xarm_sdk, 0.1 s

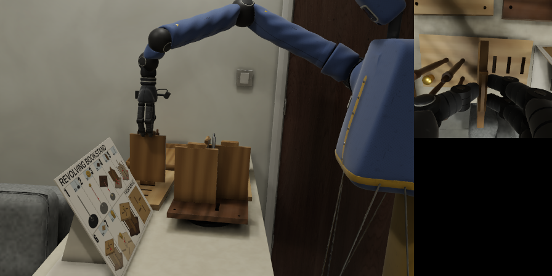R 903 4 245, -1 5 -100, -3 100 5, 6, tips 0 -15 176, 15 13 178, -15 13 178. Base. Camera 460 1403 581, 14 -96 -24, -99 -16 4
arm.set_servo_cartesian([902.6, 4.4, 245.2, 177.0, -0.7, -178.2])
arm.set_gripper_position(32)
arm.move_thumb(0.0, -15.2, 176.0)
arm.move_index(15.2, 12.8, 178.0)
arm.move_middle(-15.2, 13.1, 177.6)
base.move(0.0, 0.0, 0.0)

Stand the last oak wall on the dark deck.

arm.set_servo_cartesian([901.7, 4.2, 293.4, 177.1, -0.5, -177.9])
arm.set_gripper_position(0)
arm.move_thumb(0.0, 9.6, 163.4)
arm.move_index(15.2, -6.9, 168.5)
arm.move_middle(-15.2, -5.5, 168.9)
